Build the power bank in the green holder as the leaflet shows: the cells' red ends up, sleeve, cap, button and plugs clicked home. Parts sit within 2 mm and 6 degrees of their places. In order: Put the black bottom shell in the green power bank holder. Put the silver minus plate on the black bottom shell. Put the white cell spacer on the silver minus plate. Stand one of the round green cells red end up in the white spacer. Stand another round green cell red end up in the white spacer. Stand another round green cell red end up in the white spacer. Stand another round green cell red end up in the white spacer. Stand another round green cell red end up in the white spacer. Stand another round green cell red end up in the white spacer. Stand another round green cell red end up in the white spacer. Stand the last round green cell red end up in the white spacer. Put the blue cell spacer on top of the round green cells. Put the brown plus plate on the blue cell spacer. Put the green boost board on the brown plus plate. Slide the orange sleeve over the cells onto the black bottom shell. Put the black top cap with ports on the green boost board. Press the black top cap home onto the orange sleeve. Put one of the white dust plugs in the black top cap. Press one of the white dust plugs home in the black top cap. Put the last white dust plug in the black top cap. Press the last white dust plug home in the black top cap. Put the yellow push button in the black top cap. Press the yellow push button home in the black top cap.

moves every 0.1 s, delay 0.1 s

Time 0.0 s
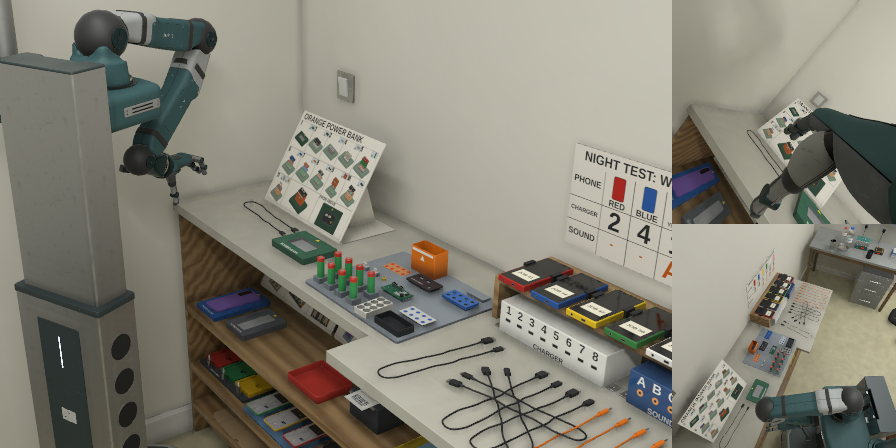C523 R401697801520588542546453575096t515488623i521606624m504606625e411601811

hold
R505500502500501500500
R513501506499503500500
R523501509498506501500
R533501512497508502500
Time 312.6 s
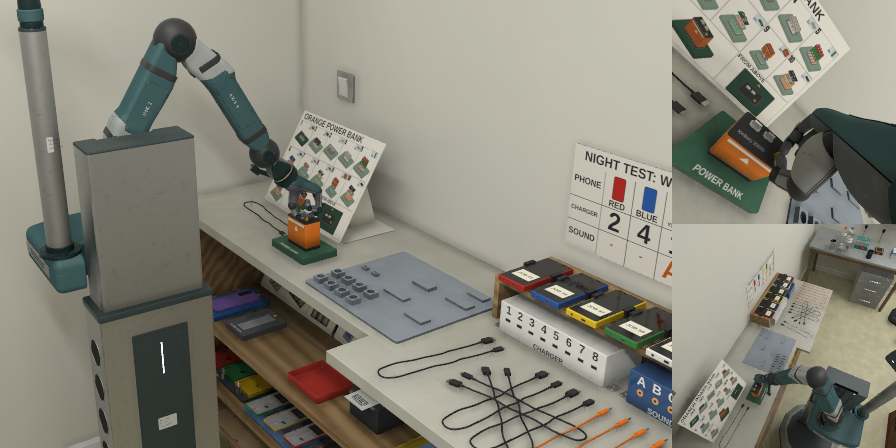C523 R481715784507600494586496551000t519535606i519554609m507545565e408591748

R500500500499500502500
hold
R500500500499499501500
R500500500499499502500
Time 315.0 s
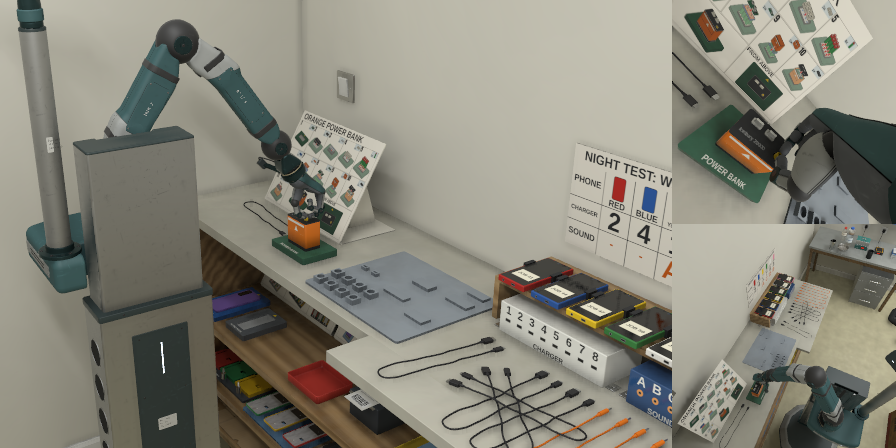C523 R481715784495599486584512554000t518535606i519554609m507545565e410592748

R501501501
hold
R501501501
Rt500503499i501495497
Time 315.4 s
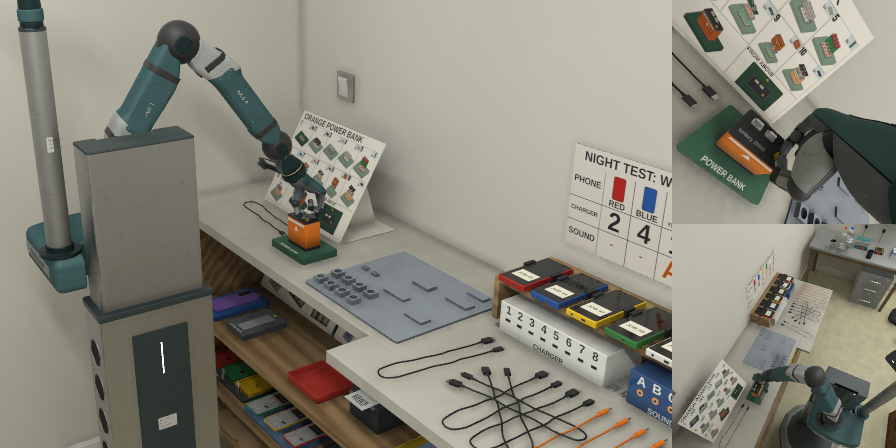C523 R482715784495599486584512554000t518535606i519554609m507545565e410593749

hold
hold
hold
hold
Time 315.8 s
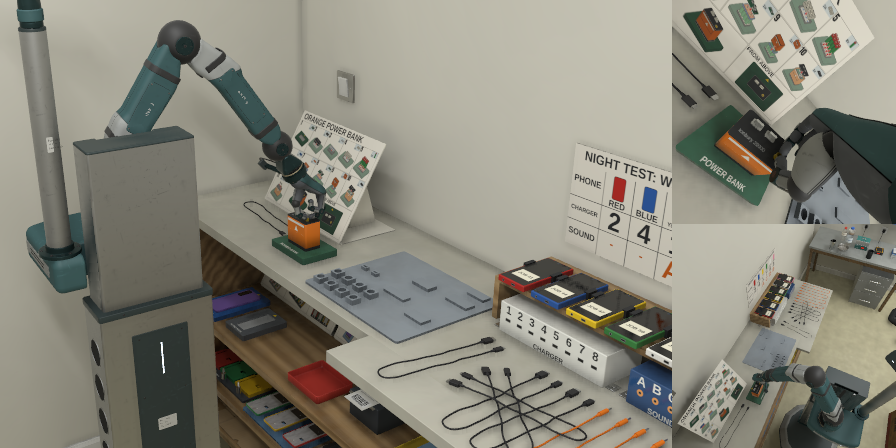C523 R482716784495599486584512554000t518535607i519554608m507545565e410593749

hold
R500500500501501499500
hold
hold
R500500500501500499500
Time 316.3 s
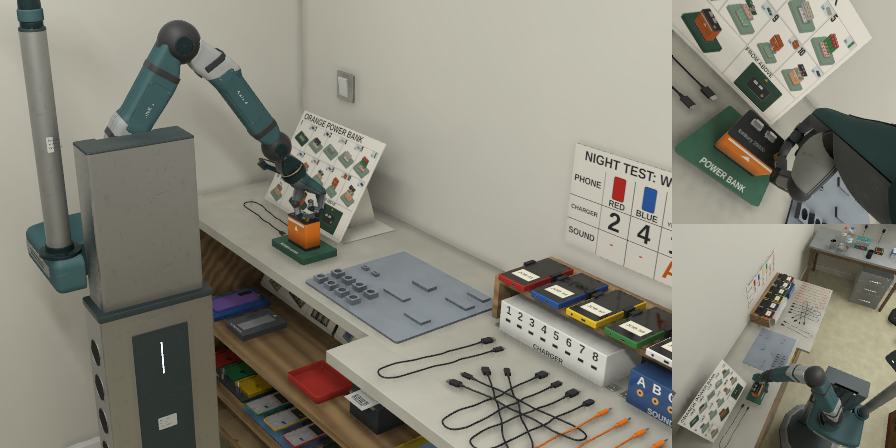C523 R482716784496599487584511553000t518535607i519554608m507545565e410593749

hold
R500500500501501499500
hold
hold
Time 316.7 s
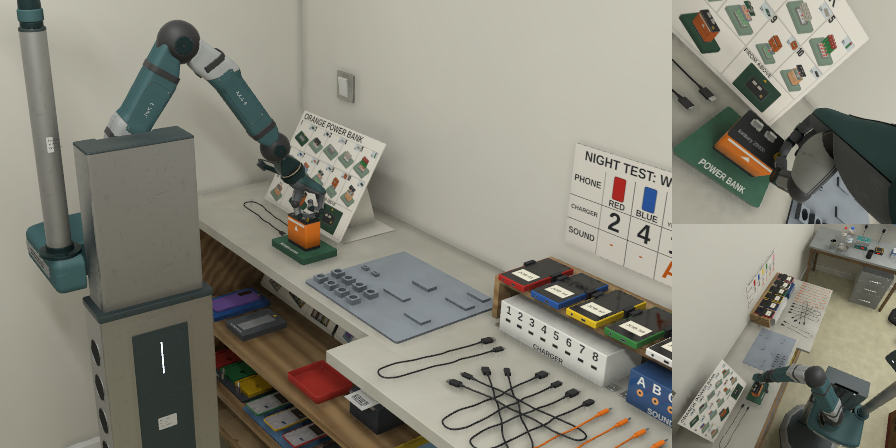C523 R482716784497599488585509552000t518535607i519554608m507545565e410593749

R500500500500500499500
R500500500501500499500
R500500500501500499500
R500500500501500499500
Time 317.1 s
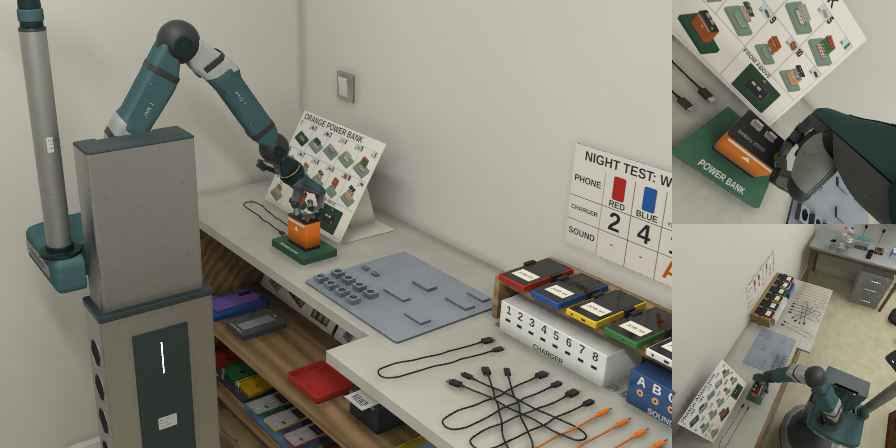C523 R482716784498599489585507552000t518535607i519554608m507545565e410592748

hold
R500500500501501499500
hold
hold
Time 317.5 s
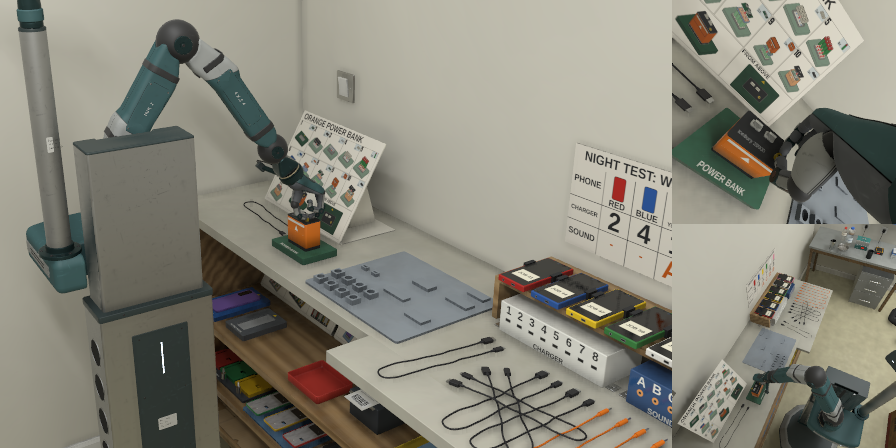C523 R482716784500600490585505552000t518535607i519554608m507545565e410592748

R500501500500500499500
hold
R500500500501501499500
hold
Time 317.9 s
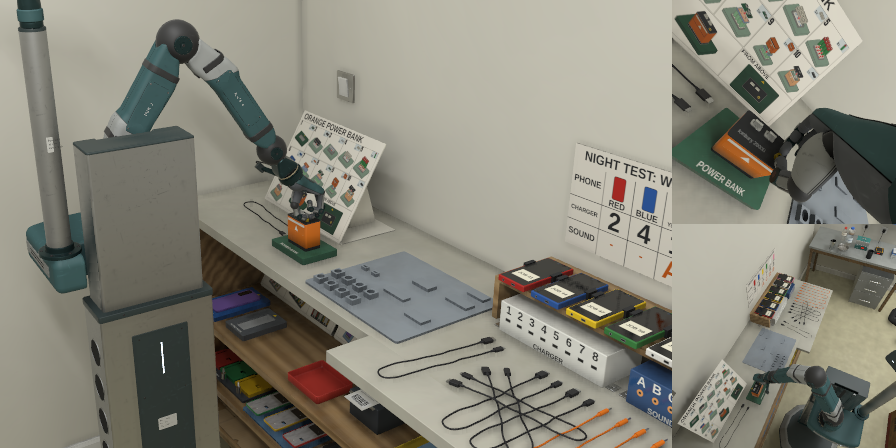C523 R482716784500600491586504552000t517534607i519553608m507545565e410592748

hold
R500500500500500499500
R500500500501500499500
R500500500501500499500
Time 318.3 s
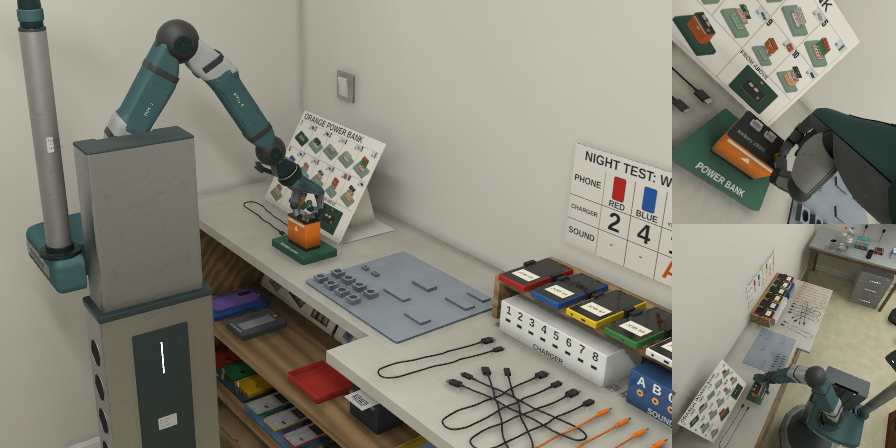C523 R482716784502600492586503551000t517534607i519553608m507545565e410592748

R500500500501500499500
hold
R499500500501500499500
hold
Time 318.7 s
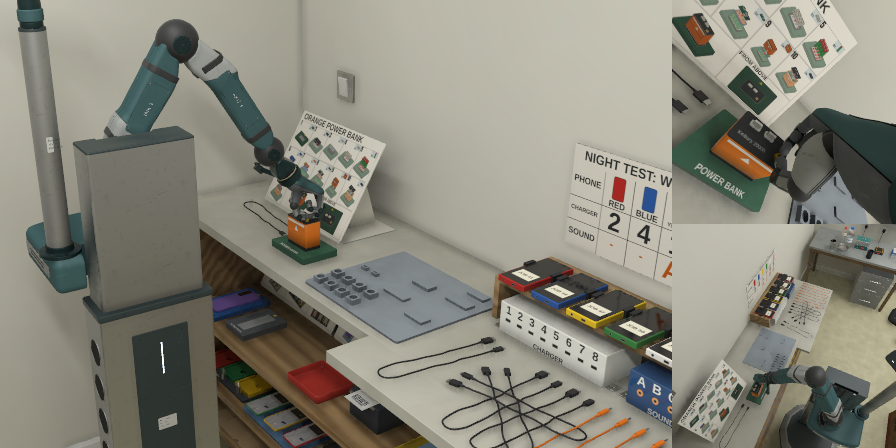C523 R482716784503600493586501551000t517534607i519553608m507545565e409592748

R500500500
R500500500500500499500
R500500500501500499500
R500500500501501499500
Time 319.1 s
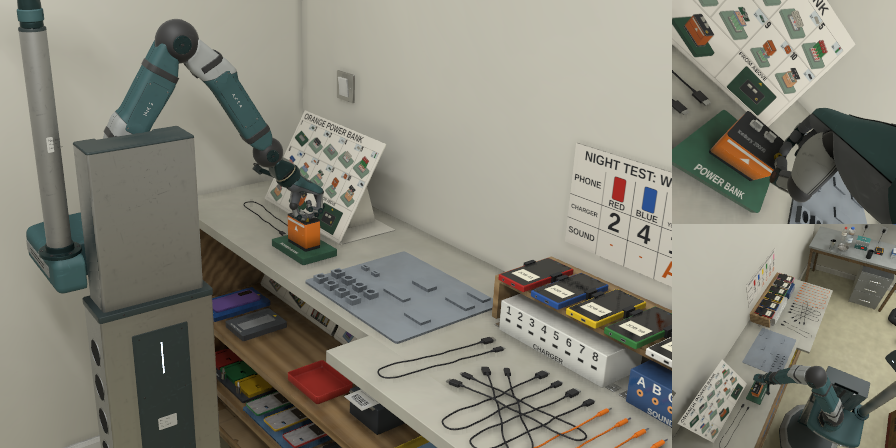C523 R482716784504600494586499551000t517534607i519553608m507545565e409592748

hold
R500500500500500499500
R500500500500500499500
R500500500501500499500
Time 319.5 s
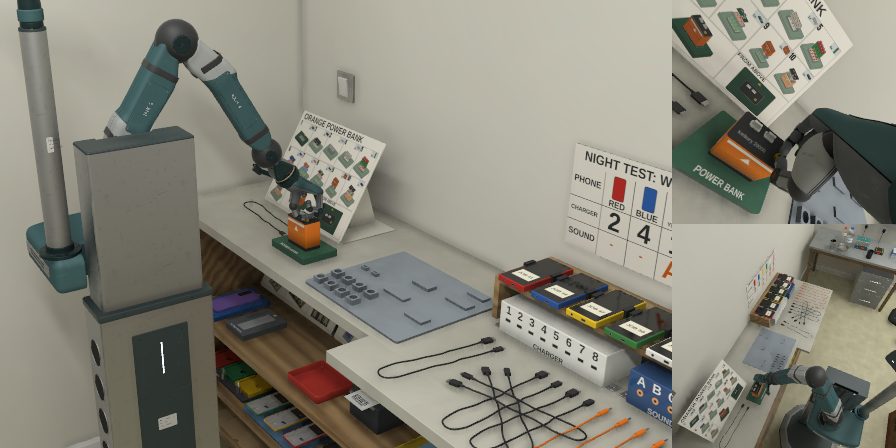C523 R482716784506600494586498550000t517534607i519553608m507545565e409592748

hold
R500500500501500499500
hold
R500500500501500499500
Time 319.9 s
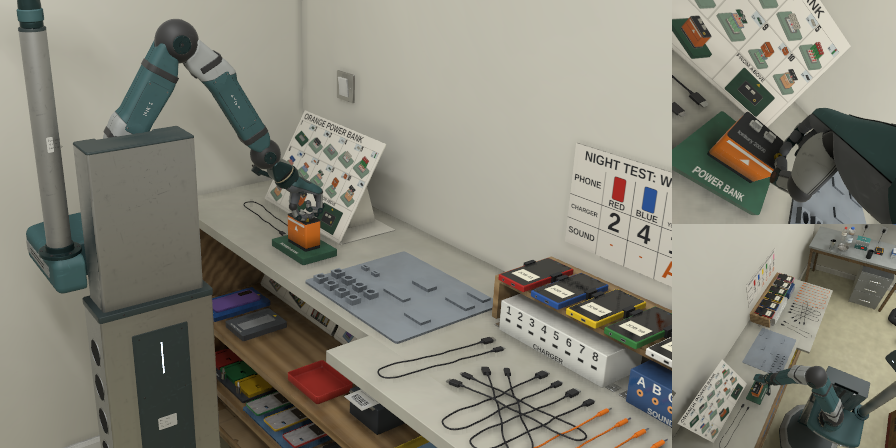C523 R482716784507600495587496550000t517534607i519553608m507545565e409592748

hold
hold
R500500500501500499500
hold
